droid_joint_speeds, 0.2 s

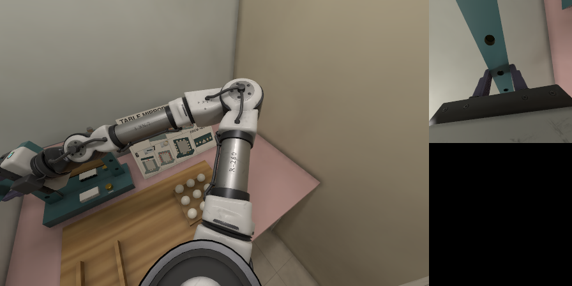R joints 30 110 -91 127 -34 6 51, 523 426 338, -14 95 -29, 1 -29 -96, 40. Torso joints 668. Base. Head -12 44. Camera 250 -16 662, 70 -14 -70, -20 -98 0

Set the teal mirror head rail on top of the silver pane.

[-0.17, 0.17, -0.15, 0.08, 0.21, -1.18, 0.03, 0.73, -0.001, 0.000, 0.000, 0.00, 0.00, 0.00]
